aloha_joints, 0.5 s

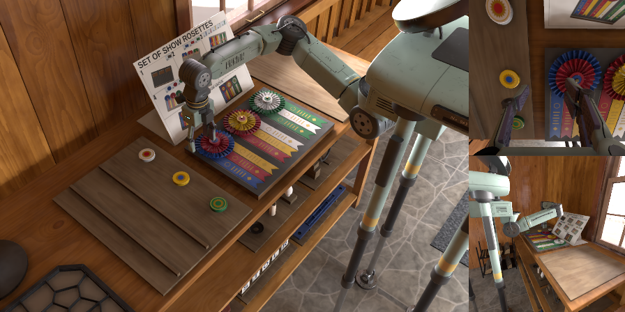R joints 10 108 -85 96 109 -93 -93, 619 331 103, -1 0 -100, 0 -100 0, 64. Torso joints 607. Base. Camera -143 1063 1132, 45 -53 -72, -76 -65 0
[0.179, 1.890, -1.487, 1.675, 1.905, -1.619, -1.624, 0.54, 0.607, 0.000, 0.000, 0.000]

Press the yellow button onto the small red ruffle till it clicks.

[-0.098, 1.840, -1.579, 1.442, 1.843, -1.596, -1.599, 0.54, 0.606, 0.000, 0.000, 0.000]
